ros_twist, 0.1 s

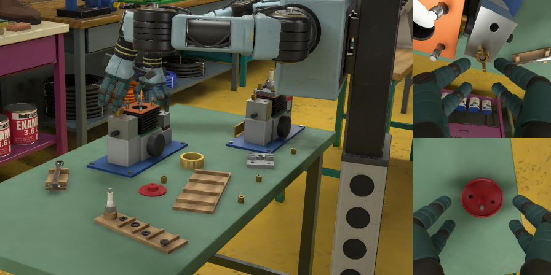R 583 -312 61, 0 0 -100, 89 -46 0, 75, tips 18 -46 131, 19 46 131, -19 46 131, -19 -46 131. L 560 53 172, 29 4 -96, -15 99 0, 27, tips 19 22 131, 19 -22 131, -19 -21 131, -19 21 131. Base. Camera -150 1585 648, 26 -91 -32, -96 -29 3

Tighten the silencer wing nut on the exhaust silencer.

right_twist: {linear: {x: 0.000, y: 0.000, z: 0.000}, angular: {x: 0.00, y: 0.00, z: 0.00}}
right_gripper: {position: 0.076}
right_thumb: {thumb_x: 0.000, thumb_y: 0.000, thumb_z: 0.000}
right_index: {index_x: 0.000, index_y: 0.000, index_z: 0.000}
right_middle: {middle_x: 0.000, middle_y: 0.000, middle_z: 0.000}
right_ring: {ring_x: 0.000, ring_y: 0.000, ring_z: 0.000}
left_twist: {linear: {x: -0.001, y: 0.003, z: -0.021}, angular: {x: 0.00, y: 0.00, z: 0.00}}
left_gripper: {position: 0.028}
left_thumb: {thumb_x: 0.000, thumb_y: 0.000, thumb_z: 0.000}
left_index: {index_x: 0.000, index_y: 0.000, index_z: 0.000}
left_middle: {middle_x: 0.000, middle_y: 0.000, middle_z: 0.000}
left_ring: {ring_x: 0.000, ring_y: 0.000, ring_z: 0.000}
cmd_vel: {linear: {x: 0.000, y: 0.000}, angular: {z: 0.00}}
